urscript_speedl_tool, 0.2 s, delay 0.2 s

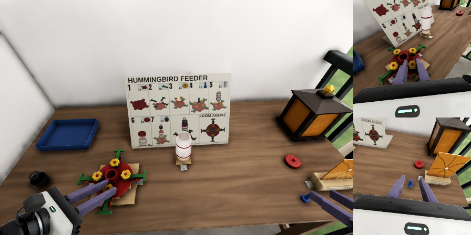R 434 493 179, -4 63 78, 100 0 5, 51. L -215 507 207, 49 56 67, 81 0 -59, 29. Base. Head -4 44. Camera 1340, 0 69 72, 100 0 0

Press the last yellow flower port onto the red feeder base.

speedl(in_tool([0.000, 0.000, 0.000, 0.00, 0.00, 0.00]), a=5) # right
rq_move(153) # right
speedl(in_tool([-0.031, -0.001, 0.025, 0.00, -0.07, -0.04]), a=5) # left
rq_move(217) # left
set_base([0.000, 0.000, 0.00])
set_head([0.00, 0.00])
